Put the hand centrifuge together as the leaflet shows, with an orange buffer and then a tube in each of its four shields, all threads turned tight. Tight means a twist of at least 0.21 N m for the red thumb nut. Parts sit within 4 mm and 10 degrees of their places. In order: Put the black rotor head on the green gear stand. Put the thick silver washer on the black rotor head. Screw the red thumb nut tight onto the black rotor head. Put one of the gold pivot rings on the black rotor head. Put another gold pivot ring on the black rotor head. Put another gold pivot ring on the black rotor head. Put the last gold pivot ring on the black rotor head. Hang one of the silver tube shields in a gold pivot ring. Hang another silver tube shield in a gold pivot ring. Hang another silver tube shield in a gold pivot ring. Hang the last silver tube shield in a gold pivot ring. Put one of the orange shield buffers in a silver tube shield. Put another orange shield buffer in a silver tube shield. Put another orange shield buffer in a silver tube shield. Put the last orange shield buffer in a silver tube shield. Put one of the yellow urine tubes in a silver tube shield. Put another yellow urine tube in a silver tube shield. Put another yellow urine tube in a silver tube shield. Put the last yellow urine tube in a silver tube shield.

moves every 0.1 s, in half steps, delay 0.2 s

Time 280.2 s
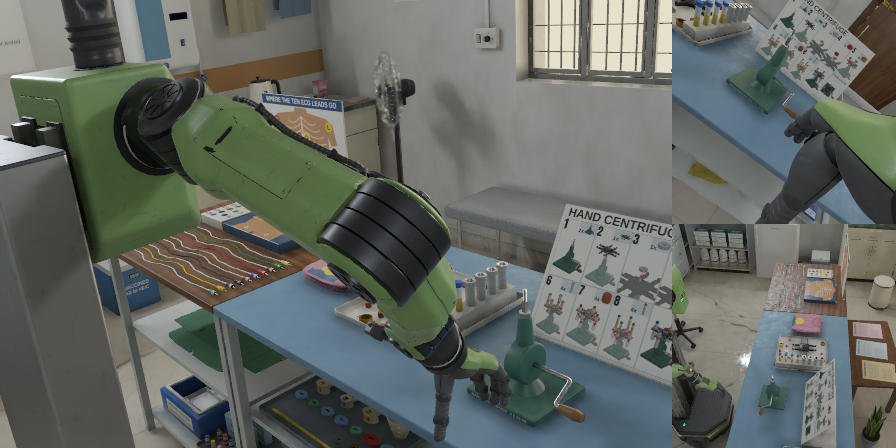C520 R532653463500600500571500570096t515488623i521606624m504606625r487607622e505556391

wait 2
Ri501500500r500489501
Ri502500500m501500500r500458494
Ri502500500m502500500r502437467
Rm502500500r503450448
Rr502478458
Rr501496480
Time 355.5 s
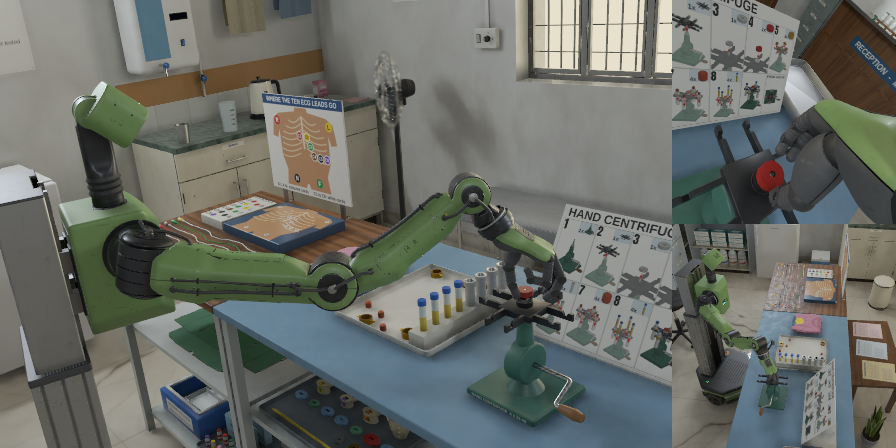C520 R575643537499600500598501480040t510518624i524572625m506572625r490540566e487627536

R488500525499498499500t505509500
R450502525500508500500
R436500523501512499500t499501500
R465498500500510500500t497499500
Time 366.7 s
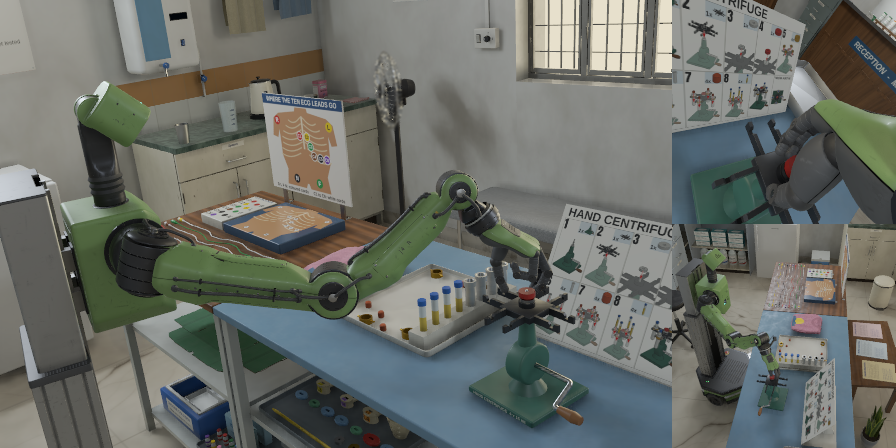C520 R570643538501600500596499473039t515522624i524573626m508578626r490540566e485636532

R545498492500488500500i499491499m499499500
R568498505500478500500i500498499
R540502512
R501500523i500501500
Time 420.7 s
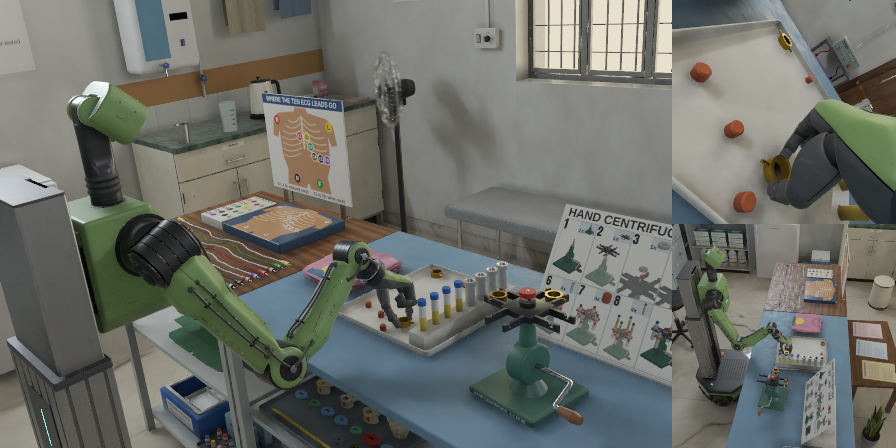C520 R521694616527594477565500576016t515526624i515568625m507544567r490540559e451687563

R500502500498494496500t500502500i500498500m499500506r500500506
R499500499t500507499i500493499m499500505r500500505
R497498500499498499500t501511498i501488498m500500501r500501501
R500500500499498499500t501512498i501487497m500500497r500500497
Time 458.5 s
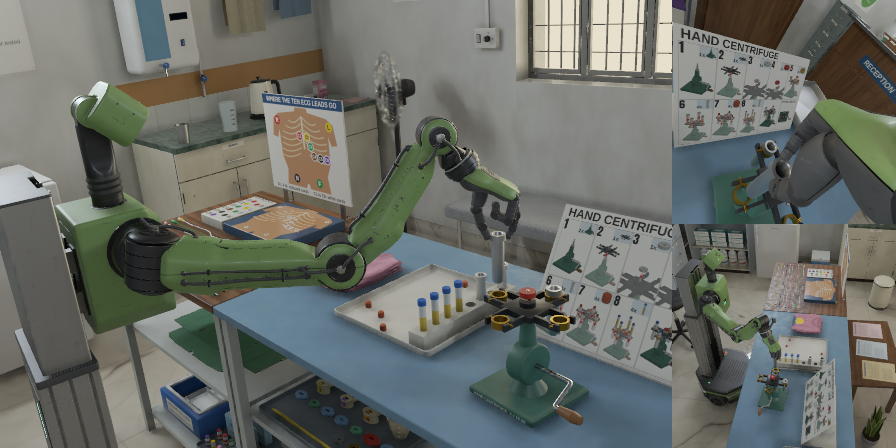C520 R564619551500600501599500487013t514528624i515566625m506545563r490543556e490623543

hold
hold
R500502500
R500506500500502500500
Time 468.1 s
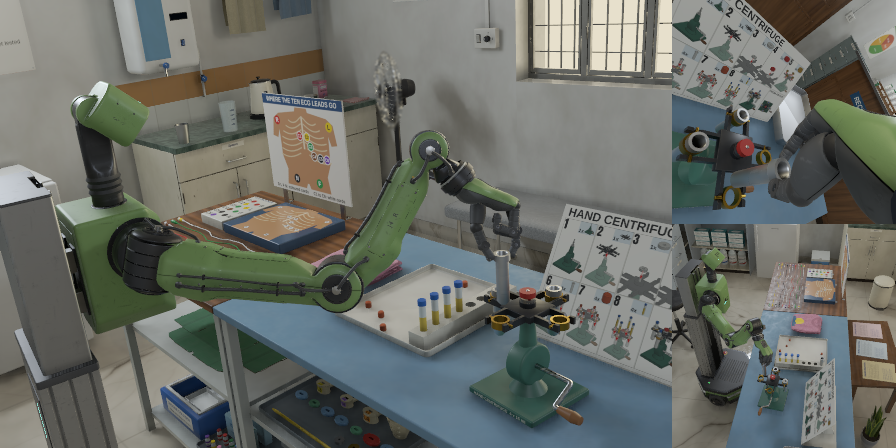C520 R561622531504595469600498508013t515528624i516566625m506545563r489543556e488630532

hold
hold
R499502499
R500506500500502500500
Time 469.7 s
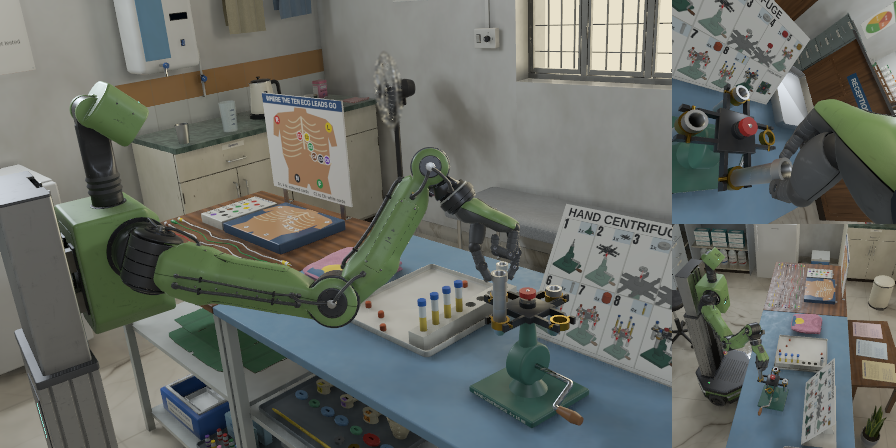C520 R559629527500595467600500499013t514528624i516566625m506545563r489543556e487635529

hold
hold
hold
hold
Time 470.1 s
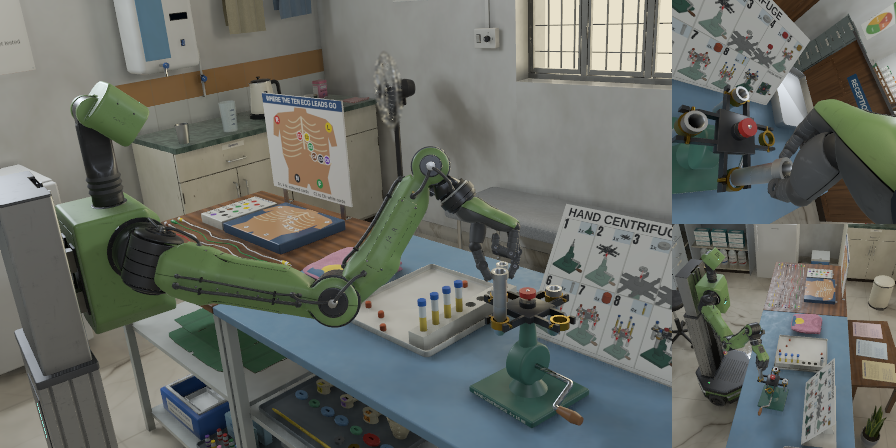C520 R559628528500595467600500499013t515528624i516566625m506545563r489543556e487634529

R500502500
R500508500500502500500
R500512500
R500510500500502500500
hold
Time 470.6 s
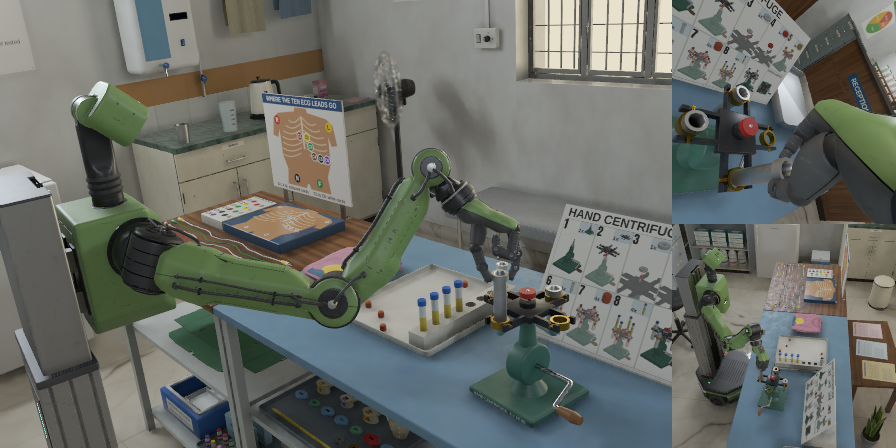C520 R559630528500595467600500499013t515528624i516566625m506545563r489543556e487635529

hold
hold
hold
R499518501500504500500
R497538503500508500500
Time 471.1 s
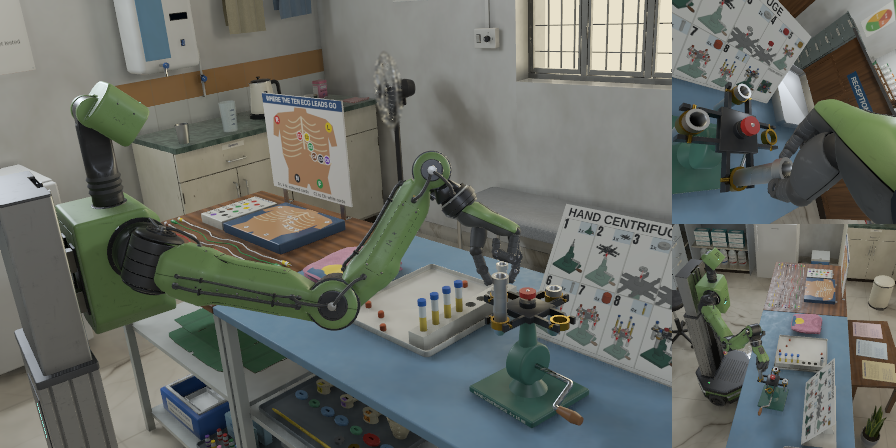C520 R559631527499595467600500498013t515528624i516566625m506545563r489543556e486636529

R499552501500510500500
R500552500500508500500
R500546500500508500500
R500536500500506500500t501508498i500493499
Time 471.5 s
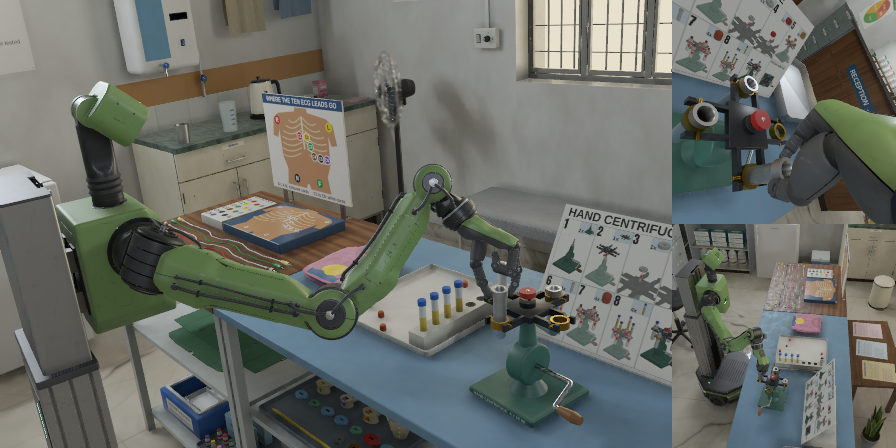C520 R559640528497595467600500492013t515528624i516566625m506545563r489543556e484642527

R500528500500504500500t500503500i500498500
R500526500t500499500i500501500
R499516501500502500500t500498500i501502500
Rt500497500i500503500
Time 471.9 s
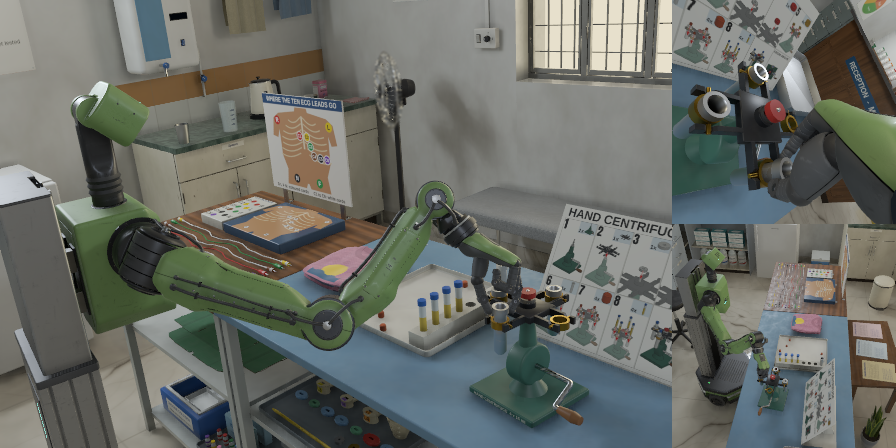C520 R559646528496594467599500489014t515527624i515567625m506545563r489543556e483645526

Rt500497500
Rt500496500m500499502r500499502
R501500501i500501500m500499506r500499505
Ri500501500m500498507
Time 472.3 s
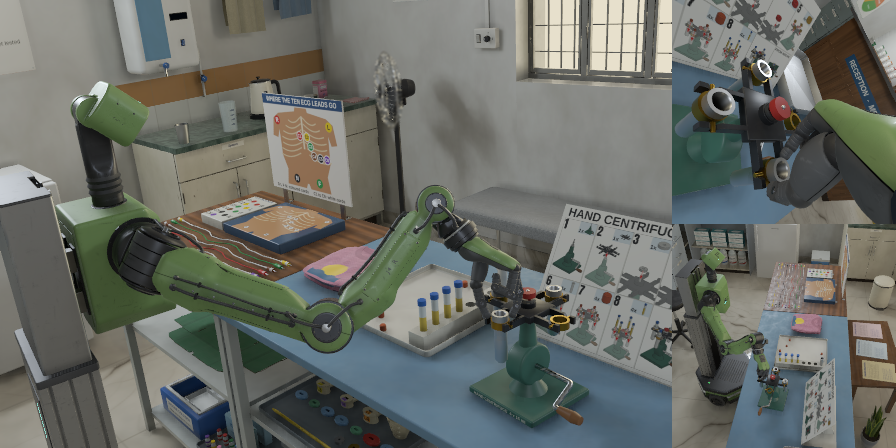C520 R559647528496595468599500488019t515524624i515570625m506545563r489543556e482646526

R500496500t500498500i500503500m500499507r501499505
R500480500500498500500m500500505r501499505
R503464497503500500500m500500502r500499505
R518452489515512495500m500501502r500499503
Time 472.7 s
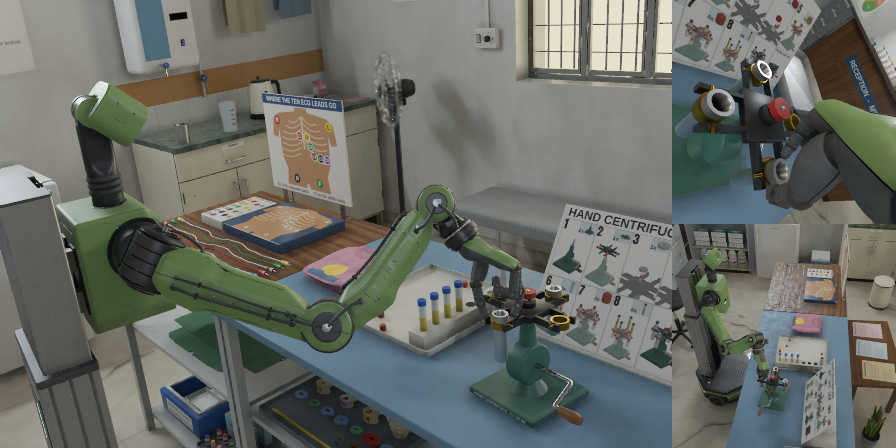C520 R559647528496595468599500489022t515521624i515572625m506543571r490541562e483646526

R536452481526526492500
R552458472538538488500
R559468467542542487500
R561472469542542484500
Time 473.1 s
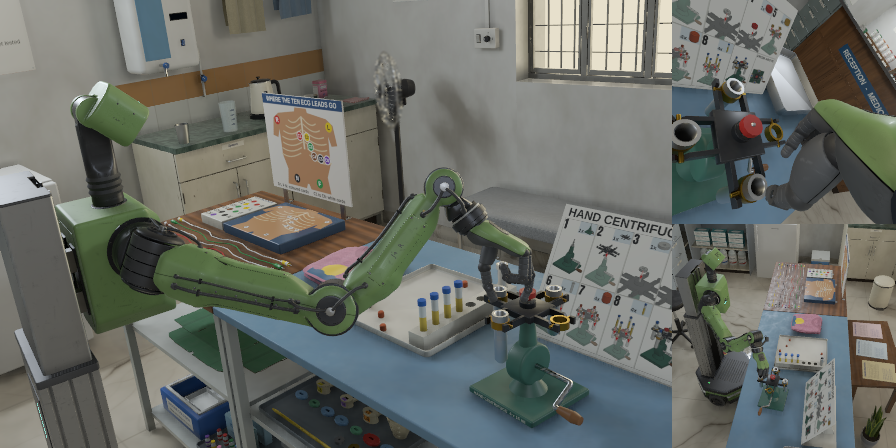C520 R565637525497599485596499474023t515520624i515573625m506544574r490540566e487634528

R554476473537538483500
R543482480530530484500
R529488486521522489500
R515494492
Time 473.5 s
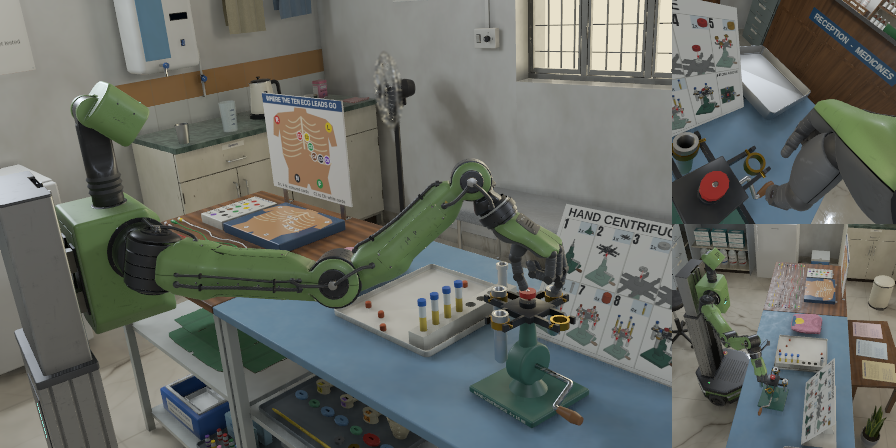C520 R576633521505599509587500451023t515520624i515573625m506544574r490540566e489624528

R506496497503504497500
hold
hold
B500500501
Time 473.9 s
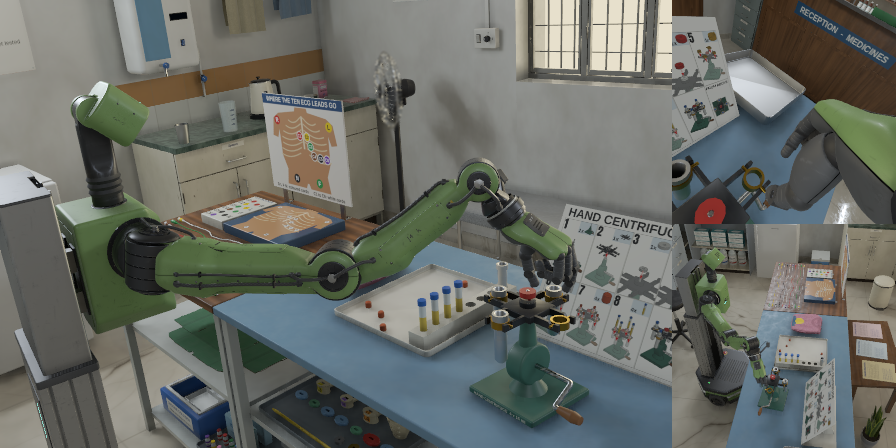C520 R579631519510598516583501445023t515520624i515573625m506544574r490540566e489620527

B500500508
B500500520
R500500506 B500500536
R500500508 B500500551
B500500563
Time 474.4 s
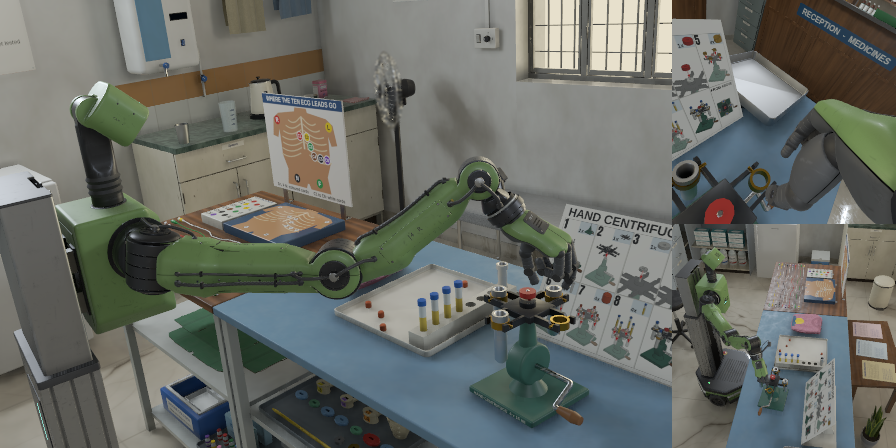C520 R580631526509598516585500448023t515520624i515573625m506544574r490540566e491620534

R499500504 B500500570
B500500575
R499500501 B500500577
B500500576
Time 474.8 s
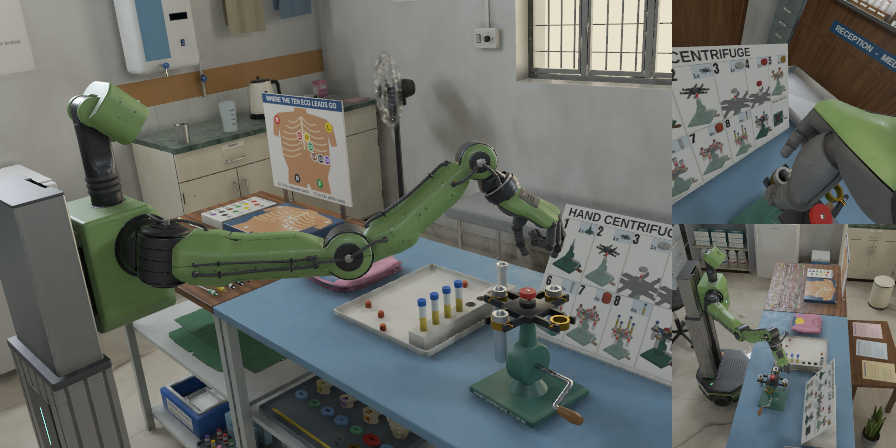C520 R584631566506598517593500464023t515520624i515573625m506544574r490540566e495621558

B500500571
R500498500 B500500563
B500500552
R501498499 B500500539
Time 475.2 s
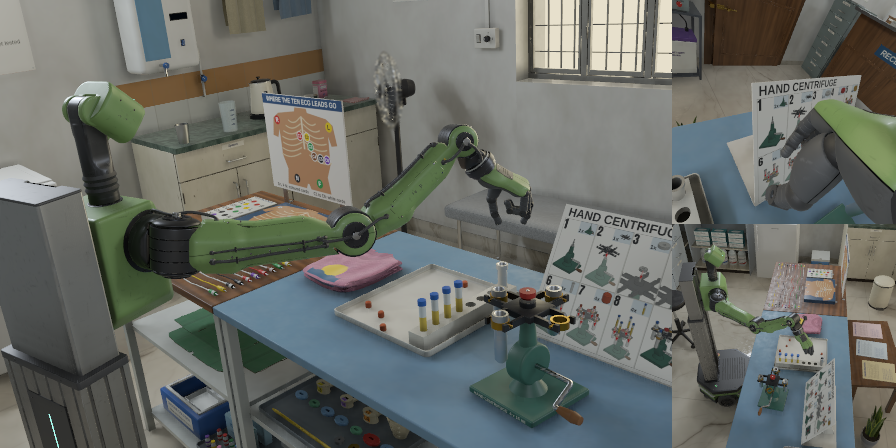C520 R581632607503598518598500482023t515520624i515573625m506544574r490540566e495621579

B500500524
R501498496
R503498494
hold
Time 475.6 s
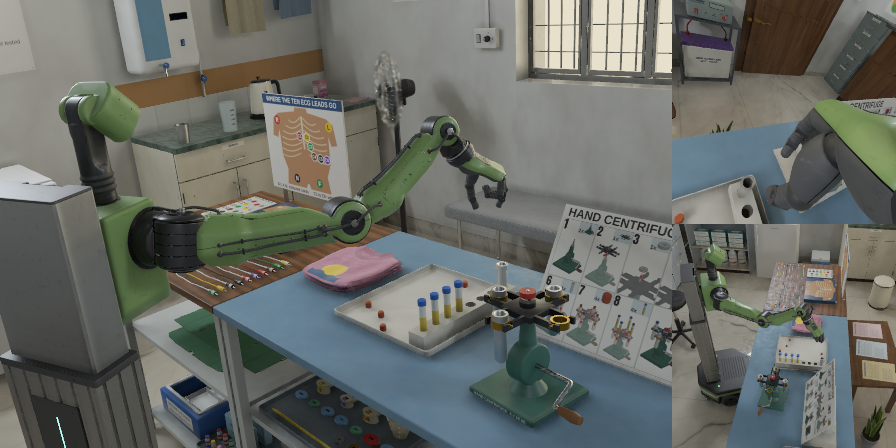C520 R574632633501598518600500494023t515520624i515573625m506544574r490540566e493621594

hold
hold
R504520501503508500500
R510542498506516500500
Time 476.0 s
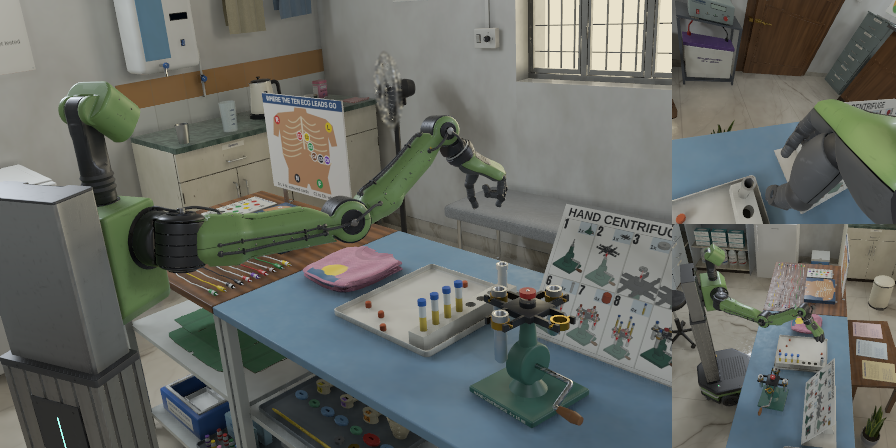C520 R575631632501598518600500494023t515520624i515573625m506544574r490540566e493620594

R517572496508526500500
R521590498513534498500
R520600496515536495500
R517594496515534492500
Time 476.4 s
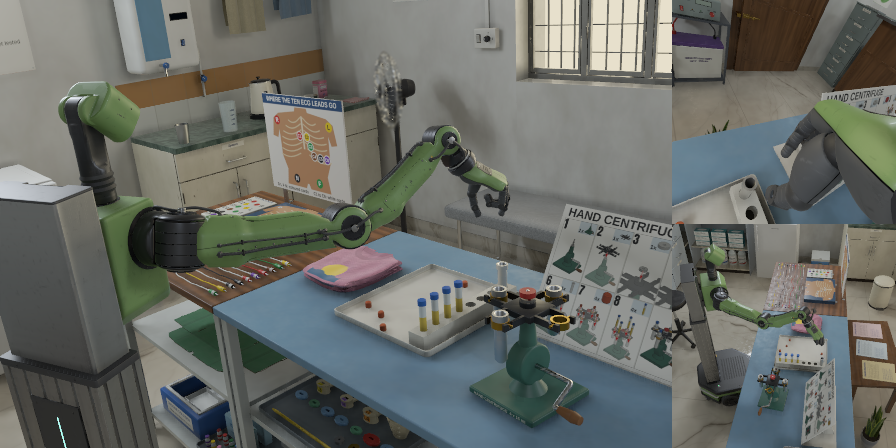C520 R577642631504597522598501481023t515520624i515573625m506544574r490540566e493628592

R511574497514524494500
R506550497508516497500
R501524499504508498500
R500508500
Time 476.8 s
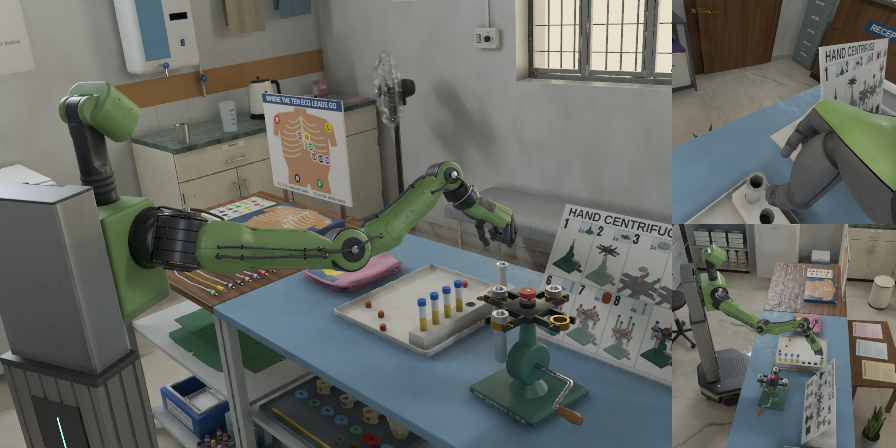C520 R581658631512595530592500462023t515520624i515573625m506544574r490540566e491637589

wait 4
R499500501
hold
R499500501
hold
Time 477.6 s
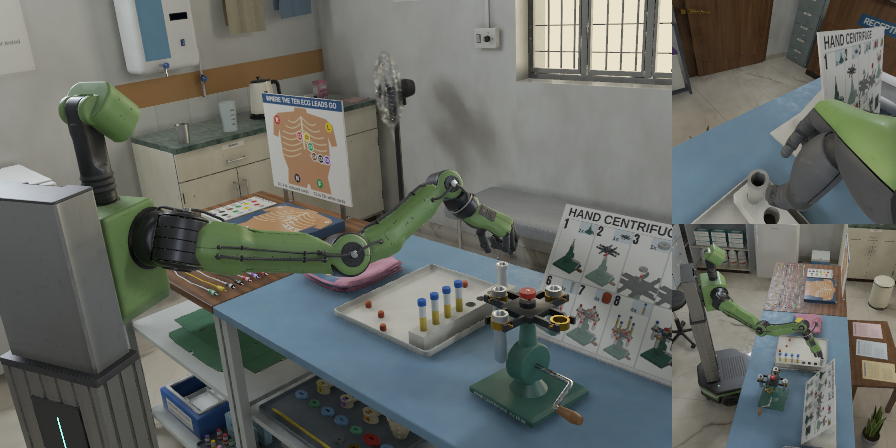C520 R581661631514594531591500459023t515520624i515573625m506544574r490540566e491639589

hold
R509514517500492500500
R516530530500484500500
R514540529500486500500
R506540517t500504500i500496500
R502538504t500505500i500495500
